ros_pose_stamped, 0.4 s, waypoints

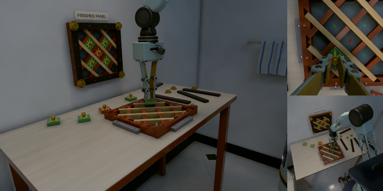R 683 170 86, 0 0 -100, 16 99 0, 16. Base. Camera 91 876 359, 64 -71 -29, -75 -66 -3
pose: {position: {x: 0.6832, y: 0.1701, z: 0.0860}, orientation: {x: -0.080, y: -0.997, z: 0.000, w: 0.001}}
gripper: {position: 0.0162}
base: {forward: 0.0000, left: 0.0000, turn_left: 0.000}

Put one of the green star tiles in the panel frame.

pose: {position: {x: 0.6834, y: 0.1707, z: 0.0823}, orientation: {x: -0.080, y: -0.997, z: 0.000, w: 0.000}}
gripper: {position: 0.0000}
base: {forward: -0.0001, left: 0.0000, turn_left: 0.000}
